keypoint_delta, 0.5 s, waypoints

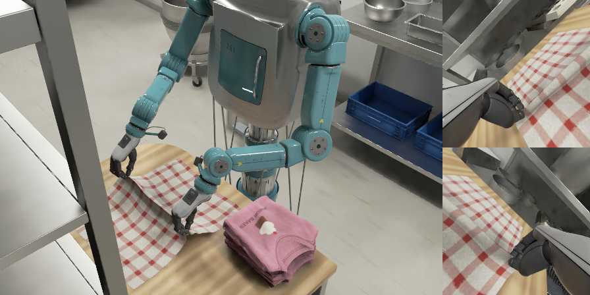R -306 986 1103, -1 100 -2, -74 -2 -67, 0, tips 15 43 122, 19 57 124, 4 57 124. L -98 985 874, -1 100 -1, 75 2 67, 0, tips 16 -43 123, 23 -56 125, 4 -53 124. Base. Camera 1848, 0 62 78, 100 0 0

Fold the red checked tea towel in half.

R498460499498499499499499499t503520491i500486494m501494498 L499460499502500501495500495t503478490i498516493m500506497 B501500500
